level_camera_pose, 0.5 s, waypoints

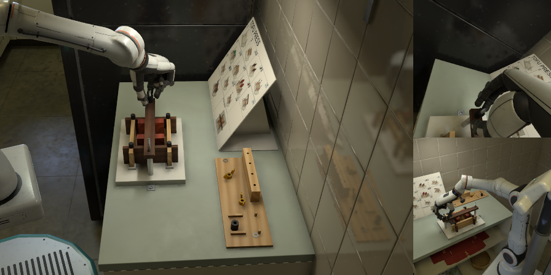R -152 820 1229, 1 100 6, 43 -6 90, 28, tips 21 40 176, 34 90 178, 8 90 177, -14 57 93, -30 56 82. Base. Camera 950, 2 62 78, 100 -3 0
R462705557501600506543494590028t500500500i500500500m500500500r500500500l500500500 B500500500

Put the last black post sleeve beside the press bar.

R464693554501600506544494589034t500498501i500504500m501504500r500500501l501500501
